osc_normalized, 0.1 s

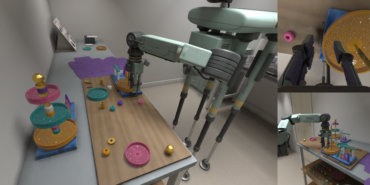R 591 -19 67, 1 4 -100, 19 -98 -4, 40. Base. Camera 836 596 450, -35 -77 -53, -93 37 7

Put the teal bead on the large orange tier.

[0.003, 0.000, 0.028, 0.000, 0.000, 0.000, 0.33, 0.000, 0.000, 0.000]
